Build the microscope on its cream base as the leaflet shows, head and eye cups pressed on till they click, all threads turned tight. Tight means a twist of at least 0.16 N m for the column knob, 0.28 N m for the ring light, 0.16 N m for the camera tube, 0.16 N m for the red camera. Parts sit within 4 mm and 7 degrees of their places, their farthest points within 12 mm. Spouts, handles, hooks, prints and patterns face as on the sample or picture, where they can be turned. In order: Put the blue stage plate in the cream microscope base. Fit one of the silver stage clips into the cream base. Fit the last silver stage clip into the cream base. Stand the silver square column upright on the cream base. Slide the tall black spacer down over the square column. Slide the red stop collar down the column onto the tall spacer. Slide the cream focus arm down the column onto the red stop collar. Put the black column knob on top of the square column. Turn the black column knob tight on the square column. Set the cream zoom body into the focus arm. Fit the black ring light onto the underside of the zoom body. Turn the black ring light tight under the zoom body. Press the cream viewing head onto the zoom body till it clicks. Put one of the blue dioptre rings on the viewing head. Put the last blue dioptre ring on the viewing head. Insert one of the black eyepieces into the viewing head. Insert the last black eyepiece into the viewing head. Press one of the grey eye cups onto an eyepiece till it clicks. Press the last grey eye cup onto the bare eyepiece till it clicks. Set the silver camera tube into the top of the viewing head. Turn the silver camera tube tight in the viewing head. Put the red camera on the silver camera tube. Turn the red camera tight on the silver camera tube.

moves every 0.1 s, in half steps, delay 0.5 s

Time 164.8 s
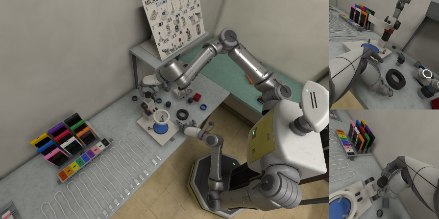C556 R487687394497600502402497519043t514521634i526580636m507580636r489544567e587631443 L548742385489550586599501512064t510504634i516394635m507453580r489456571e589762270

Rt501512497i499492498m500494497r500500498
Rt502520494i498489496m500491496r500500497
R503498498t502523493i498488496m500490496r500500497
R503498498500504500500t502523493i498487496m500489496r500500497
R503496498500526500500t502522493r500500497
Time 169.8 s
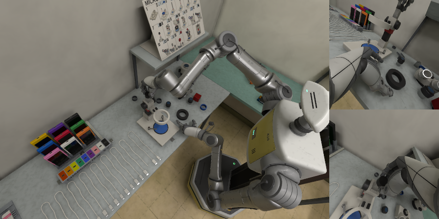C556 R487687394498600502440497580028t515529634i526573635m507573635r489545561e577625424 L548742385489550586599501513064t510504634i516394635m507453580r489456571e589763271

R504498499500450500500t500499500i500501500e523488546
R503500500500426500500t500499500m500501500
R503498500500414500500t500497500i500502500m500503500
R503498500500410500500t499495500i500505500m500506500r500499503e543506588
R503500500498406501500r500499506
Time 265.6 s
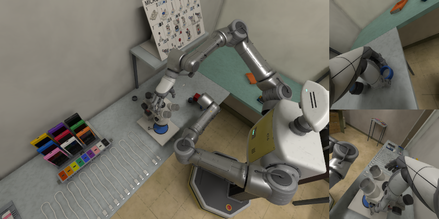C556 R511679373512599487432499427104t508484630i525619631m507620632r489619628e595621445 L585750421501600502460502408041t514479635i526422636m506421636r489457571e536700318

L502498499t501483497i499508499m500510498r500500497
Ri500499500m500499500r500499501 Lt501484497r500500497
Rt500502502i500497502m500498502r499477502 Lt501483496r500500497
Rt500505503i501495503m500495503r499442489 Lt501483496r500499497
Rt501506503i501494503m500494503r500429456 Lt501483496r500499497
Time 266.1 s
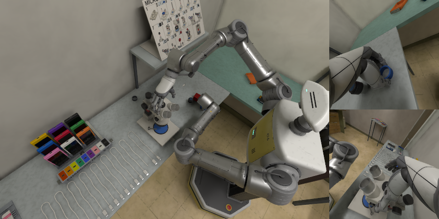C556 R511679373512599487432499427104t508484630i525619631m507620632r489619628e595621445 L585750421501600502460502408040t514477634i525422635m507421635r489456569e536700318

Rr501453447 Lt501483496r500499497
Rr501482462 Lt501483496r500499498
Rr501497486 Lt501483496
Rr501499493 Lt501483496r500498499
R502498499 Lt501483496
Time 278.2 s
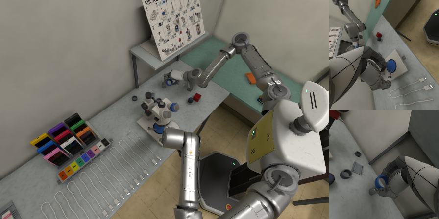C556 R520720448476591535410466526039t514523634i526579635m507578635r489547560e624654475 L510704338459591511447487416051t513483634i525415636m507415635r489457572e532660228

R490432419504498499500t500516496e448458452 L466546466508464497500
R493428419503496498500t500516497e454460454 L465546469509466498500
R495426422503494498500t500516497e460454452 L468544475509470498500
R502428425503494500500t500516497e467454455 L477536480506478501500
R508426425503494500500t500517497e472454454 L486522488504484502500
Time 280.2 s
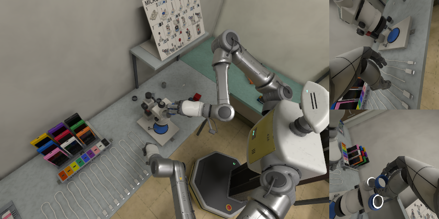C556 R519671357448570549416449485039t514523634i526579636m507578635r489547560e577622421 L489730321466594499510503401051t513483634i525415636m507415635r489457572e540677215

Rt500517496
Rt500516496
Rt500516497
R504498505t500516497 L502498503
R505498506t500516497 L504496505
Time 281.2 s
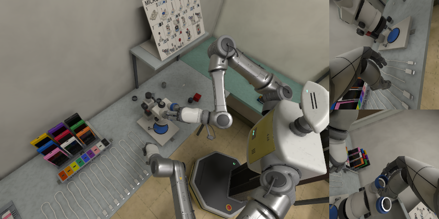C556 R518676354445567549418446480039t514523634i526579636m507578635r489547560e574625418 L489730321466594499510503401051t513483634i525415636m507415635r489457572e540677215

Rt499516497
Rt499517496
Rt499517496
Rt499517496
Rt499516496
Rt499516496
R501498502499500498500t499516496
R501498504496500495500t499516497
R498496507491500492500t499516497
R496496508489500489500t499516497
R495498509489500489500t499517496e510502523
R496500508490500490500t499517496e509502521
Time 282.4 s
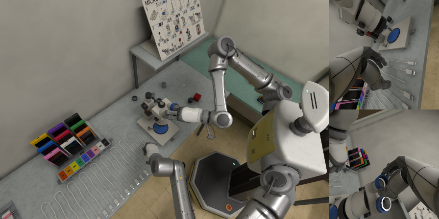C556 R518676354445567549418446480039t514523634i526579636m507578635r489547560e574625418 L489730321466594499510503401051t513483634i525415636m507415635r489457572e540677215

R499502506t499516496e504504512
R501504502501498502500t499516496
R504504499506500508500t499516496
R506506501510500513500t499516497
R504506499511500514500t499516497m500493498
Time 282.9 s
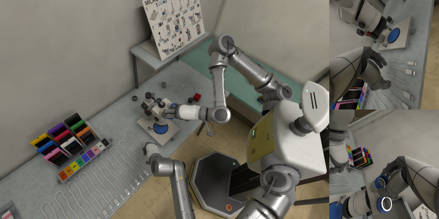C556 R516676356450575544414452484039t514523634i526578636m507578635r489547560e576625422 L489730321466594499510503401051t513483634i525415636m507415635r489457572e540677215

R503506500511500511500t499516497
R502504503509500508500t499516496
R501502504t499516496
R501500504t499516496
Rt499516497
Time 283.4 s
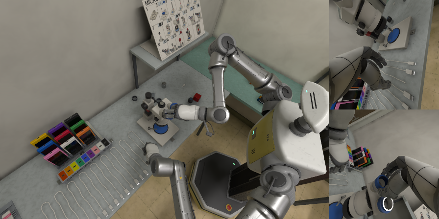C556 R516677356449574545414451484039t514523634i526578636m507578635r489547560e575626422 L489730321466594499510503401051t513483634i525415636m507415635r489457572e540677215

Rt499516497
Rt499516497
Rt499516496
Rt499516496
R500502503t499516496
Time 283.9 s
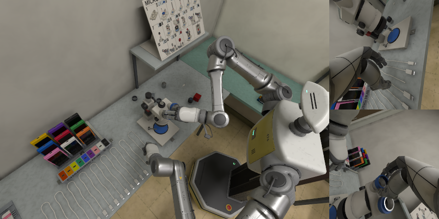C556 R516679356444566550418446480039t514523634i526578636m507578635r489547560e574627420 L489730321466594499510503401051t513483634i525415636m507415635r489457572e540677215

R498504507t499516497
R496508508t499516497
R495508509t499516497
R495510509t499516496
R496508508t499516496
R498506507t499516496
R499504506t499516497e500500500
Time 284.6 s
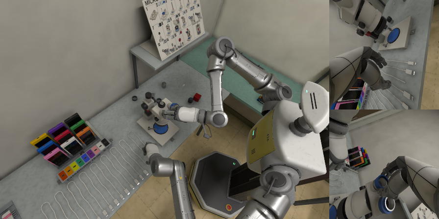C556 R515679357444566550418446480039t514523634i526578636m507578635r489547560e574628420 L489730321466594499510503401051t513483634i525415636m507415635r489457572e540677215

R501502504t499516497
R500502503t499516497
Rt499516497
Rt499516497
Rt499516497
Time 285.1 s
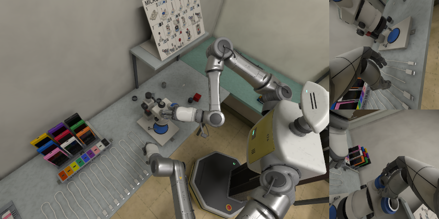C556 R513682359444566550418446480039t514523634i526578636m507578635r489547560e574630422 L489730321466594499510503401051t513483634i525415636m507415635r489457572e540677215

Rt499516497m499493498
Rt499516496
Rt499516497
R502500503t499510498i500495499m500496499
Rt500502500i500499500m500499500
R502498503t500499500i500501500m500501500
hold
R506498501t500499500i500501500m500501500
R509492495i500501500m500501500
R517482489t499496500i500504500m500504500
R526470482499500498500t499493500i500508500m500508500r500498504
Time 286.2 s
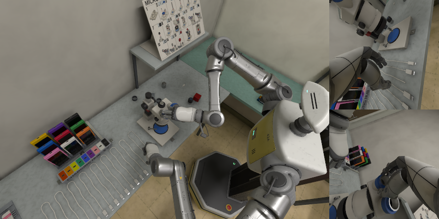C556 R513682359444566550418446480039t514523634i526579636m506578635r489547560e574629422 L489730321466594499510503401051t513483634i525415636m507415635r489457572e540677216

R536462482495498494500t500498500i500502500m500502500r500497506
R545462493493496488500t500499500i500501500m500501500r500497507e522470516
R550466509490494480500t500501500r500499506
R549472527485492474500r500500505
R546478546482488471500
R540486560482484471500r500500502
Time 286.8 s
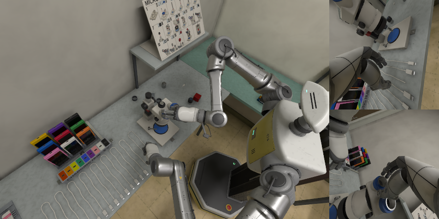C556 R515679357444567549418446480050t513518634i526584636m506583635r489546561e574627420 L489730321466594499510503401051t513483634i525415636m507415635r489457572e540677215

R533492568483482472500e588510609
R525498577486478473500e597516605
R517504583486476473500e603524600
R510510588486474475500e606530587
R506518592487474477500
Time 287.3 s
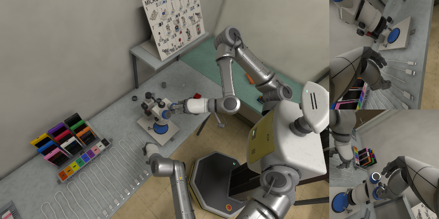C556 R528672360456581537410461479052t513517634i526585636m506584635r489544570e585621434 L489730321466594499510503401051t513483634i525415636m507415635r489457572e540677215

R500528594490472477500
R499540590491472479500
R500554584492470481500
R505566575494470482500
R514576563495470486500
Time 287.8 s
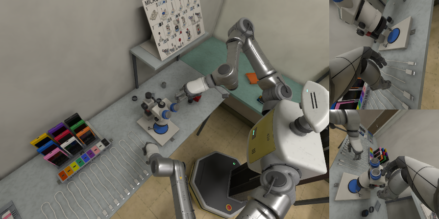C556 R534672378471594520408479466052t513517634i526585636m506584635r489544571e611626461 L490730321466594499510503401051t513483634i525415636m507415635r489457572e540677215

R526584553497472490500
R538588546499474493500e525530516
R545586541499474496500
R550582542499474496500
R554580544499474496500
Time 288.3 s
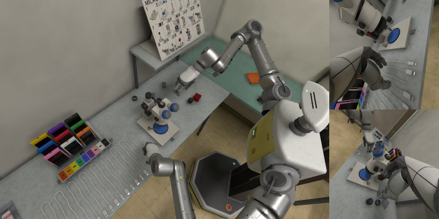C556 R535686403488599505420493441052t513517634i526585636m506584635r489544571e629634471 L490730321466594499510503401051t513483634i525415636m507415635r489457572e540677215

R557578547499474496500
R554574549499474496500
R552566548499474496500
R546556546499478496500
R533540533499484496500e505514504
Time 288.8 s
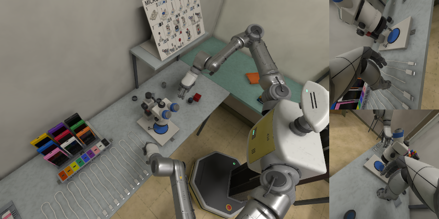C556 R543707414493600500435496424052t513517634i526585636m506584635r489544571e638642476 L490730322466594499510503401051t513483634i525415636m507415635r489457572e540677215

R520524520500490497500e498506501
R509508508
R506500501502498499500
hold
hold
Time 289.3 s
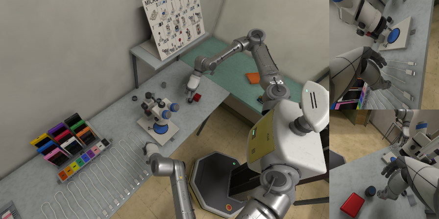C556 R558729428497600497456496410052t513517634i526585636m506584635r489544571e647650479 L490730322466594499510503401051t513483634i525415636m507415635r489457572e540677215

hold
hold
hold
R499498496
hold
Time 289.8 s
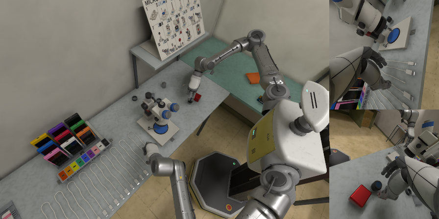C556 R561732431499600497460497408052t513517634i526585636m506584635r489544571e647651479 L490730322466594499510502401051t513483634i525415636m507415635r489457572e540677215

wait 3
Re504528505
Re508546507
Re508552507
Re508558507
R502500499e506562505
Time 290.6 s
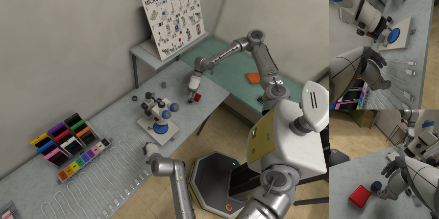C556 R561732431499600497460497408052t513517634i526585636m506584635r489544571e647651479 L490730322466594499510502401051t513483634i525415636m507415635r489457572e540677215

Re506562505
Re506566501 Le498504501
Re503572498
R502498499e501580494
Re498582491
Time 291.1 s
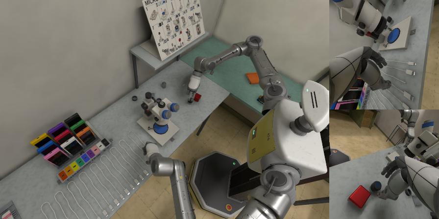C556 R561732431499600497460497408052t513517634i526585636m506584635r489544571e650661481 L489730322466594499510502401051t513483634i525415636m507415635r489457572e540677215

Re495586486
Re491588482
Re491562485
hold
hold
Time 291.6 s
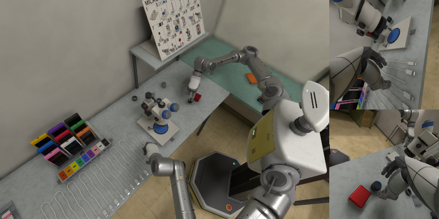C556 R561732431499600497460497408052t513517634i526585636m506584635r489544571e652679481 L490730322466594499510502401051t513483634i525415636m507415635r489457572e540677215

R502498499
hold
R502500499
R502508499
R503518498
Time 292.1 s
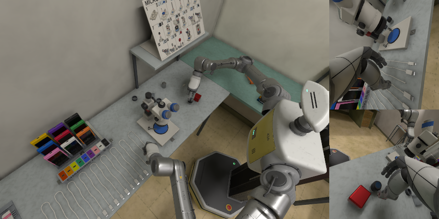C556 R561732431499600497460497408052t513517634i526585636m506584635r489544571e652696478 L490730322466594499510502401051t513483634i525415636m507415635r489457572e540677215

R503532498
R502538499501500502500t500502500i500497500m500498500
R502538499t501506500i500493500m500494500
R502530499t501509500i500490500m501491500
R502520499t502510500i500489500m501490500
R502510499t502510500i500493500m500489500
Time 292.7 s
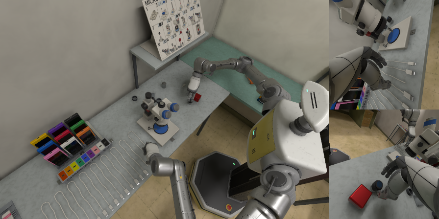C556 R561735431499600497460497408052t513517634i526585636m506584635r489544571e652697477 L490730322466594499510502401051t513483634i525415636m507415635r489457572e540677215

Rt501508500i500493499m500495500
Rt500502499i499496499m500499499
Rt500509497i499494498m500496497r500500498
Rt501516496i498491498m499493497r500500497
Rt501517496r500500497
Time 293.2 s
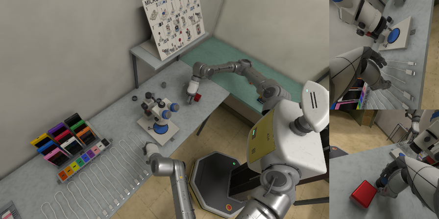C556 R561743431499600498460497408032t514526634i526574636m507574636r489544571e653701476 L490730322466594499510502401051t513483634i525415636m507415635r489457572e540677215

Rt501517496i498490498m500492498r500500497
Rt501517496r500500497
R502492499t501517496i499490497r500500497
R502482499t501517496r500500497
R501462494t501517495r500501497
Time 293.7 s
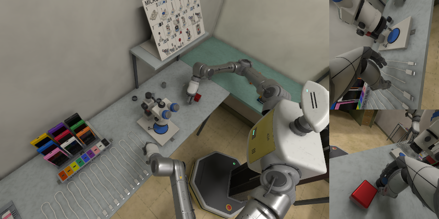C556 R561744431499600498460497408030t515527634i526572636m507573635r489544569e653701476 L490730322466594499510502401051t513483634i525415636m507415635r489457572e540677215

R497444487503498500500t501517496r500501497
R491430472507494502500t501517496r500501497
R484422454510490503500t501517496r500501498
R477418442512488503500t501517496
R471418434515488503500t501517496r500502499
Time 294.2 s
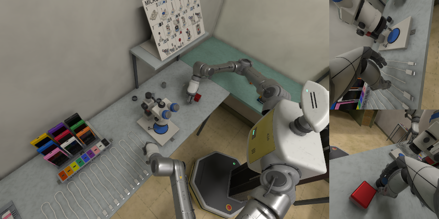C556 R561742431499600498460497408029t515526634i526571636m507572635r489544565e653701476 L490730322466594499510502401051t513483634i525415636m507415635r489457572e540677215

R466418430518486506500t501517496
R466422430516486508500t501517496
R466424430516486508500t501517496
R467424429517486509500t501517496
R472424425517486512500t501517496
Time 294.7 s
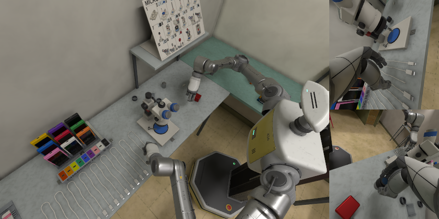C556 R557724422497600505466503406029t515526634i526571636m507572635r489545561e642694477 L490730322466594499510502401051t513483634i525415636m507415635r489457572e540677215

R479424425515488513500t501517496i498491498
R489422427514488512500t501517496
R495420428514488512500t501517496
R501422426515488513500t501517496
R499426424517488515500t501517495
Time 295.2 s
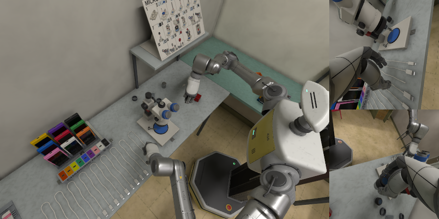C556 R547703404489597521478518404029t515526634i526571636m507572635r489547560e615683471 L489730322466594499510502401051t513483634i525415636m507415635r489457572e540677215

R495434422518488519500t501517495
R488444423520488522500t501517496
R480464429520486525500t501517496
R472480438520486525500t501517496
R470496458516488523500t501517496
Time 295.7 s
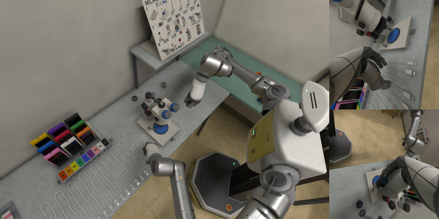C556 R543680382473590534487532406029t515526634i526572636m507572635r489547560e594667459 L489730321466594499510502401051t513483634i525415636m507415635r489457572e540677215

R473508475511490517500t501517496
R482512494506494511500t500517496
R490510503502498506500t500517496
Rt500517496
Rt500517496
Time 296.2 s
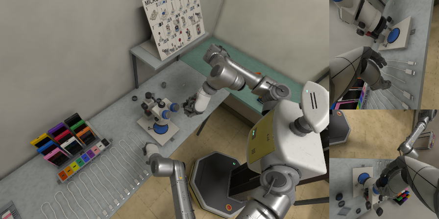C556 R536669363451575546489547412029t515527634i526572636m507572635r489547560e578652441 L489730321466594499510503401051t513483634i525415636m507415635r489457572e540677215

Rt500517496
Rt500517496
Rt500517496
Rt500517496
R505498504t500517496
